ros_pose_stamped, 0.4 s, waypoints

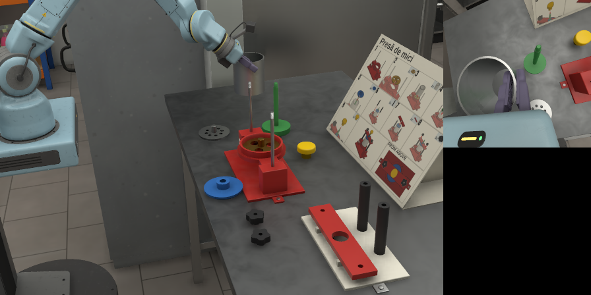R 694 -47 174, 74 -10 -66, -14 -99 -1, 7. Base. Camera 301 -1507 736, 17 86 -47, 97 -22 -5
pose: {position: {x: 0.6941, y: -0.0466, z: 0.1743}, orientation: {x: 0.909, y: -0.064, z: 0.410, w: 0.024}}
gripper: {position: 0.0075}
base: {forward: 0.0000, left: 0.0000, turn_left: 0.000}

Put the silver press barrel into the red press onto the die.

pose: {position: {x: 0.6066, y: -0.1611, z: 0.2040}, orientation: {x: 0.906, y: -0.100, z: 0.410, w: 0.041}}
gripper: {position: 0.0003}
